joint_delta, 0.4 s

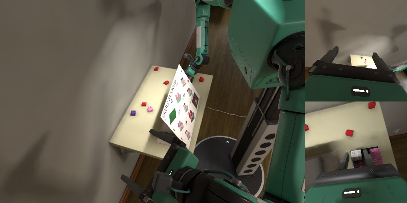R joints 24 71 -103 114 -22 -62 -48, 277 -438 85, 53 -26 -81, -43 -90 1, 47. L joints 20 42 29 114 -87 88 -7, 537 420 636, 65 -68 -34, -61 -73 30, 110. Torso joints 915. Base. Camera 491 637 1065, 1 -66 -75, -99 7 -8

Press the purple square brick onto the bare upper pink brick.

R511533506531511508483500 B500500500
